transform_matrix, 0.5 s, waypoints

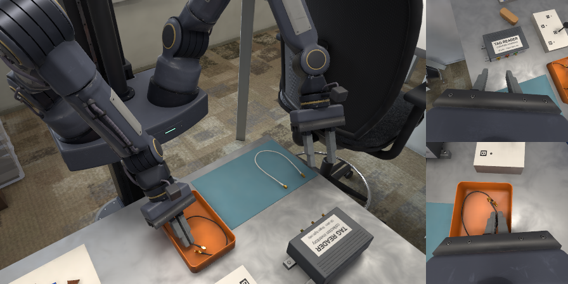R 481 -72 22, 57 8 -82, 14 -99 0, 4. L 559 257 151, 55 -23 -80, -38 -93 0, 40. Base. Camera 835 -236 662, -62 42 -66, 58 82 -2
right matrix: 0.812 0.135 0.568 0.481 0.109 -0.991 0.080 -0.072 0.574 -0.003 -0.819 0.022; gripper: 0.004
left matrix: 0.742 -0.378 0.554 0.559 -0.300 -0.926 -0.229 0.257 0.600 0.004 -0.800 0.151; gripper: 0.040
base: 0.000 0.000 0.000

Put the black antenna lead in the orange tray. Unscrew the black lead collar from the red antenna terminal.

right matrix: 0.811 0.135 0.569 0.478 0.109 -0.991 0.080 -0.073 0.575 -0.003 -0.818 0.033; gripper: 0.016
left matrix: 0.742 -0.378 0.555 0.559 -0.300 -0.926 -0.229 0.257 0.600 0.004 -0.800 0.151
